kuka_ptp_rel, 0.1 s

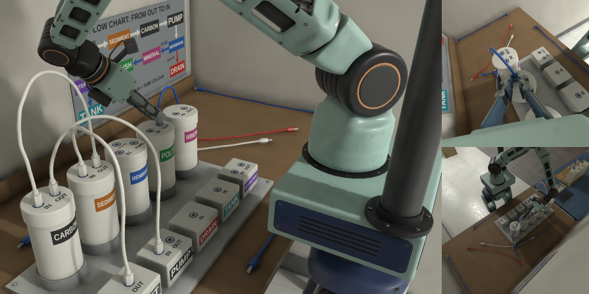R joints -46 49 -42 98 -11 63 121, 479 -45 211, -17 -67 -72, -97 25 -1, 14. Torso joints 435. Base. Camera -107 682 626, 43 -77 -48, -87 -49 1

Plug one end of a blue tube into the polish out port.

PTP_REL {A1 -0.11, A2 0.10, A3 0.04, A4 0.19, A5 0.07, A6 -0.18, A7 0.13}
GRIP(0.0)
